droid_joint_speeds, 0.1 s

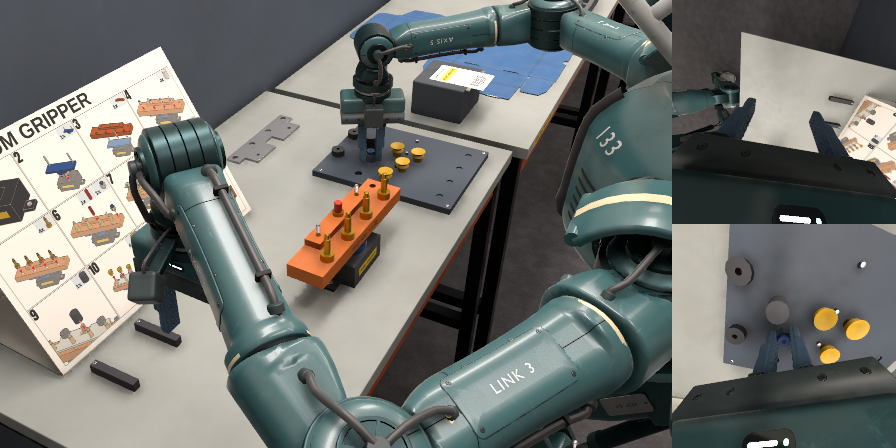R joints 85 44 -93 78 -92 83 -85, 542 -275 15, 0 0 -100, -87 -50 0, 17. L joints 90 67 -72 102 93 -108 -56, 435 362 171, 1 1 -100, 100 -2 1, 76. Torso joints 256. Base. Camera 75 758 699, 37 -71 -60, -89 -46 0

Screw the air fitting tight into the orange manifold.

[0.06, -0.01, 0.02, 0.02, 0.03, 0.08, 0.02, 1.00, 0.00, 0.00, 0.00, 0.00, 0.00, 0.00, 0.00, 0.31, 0.001, 0.000, 0.000, 0.00]
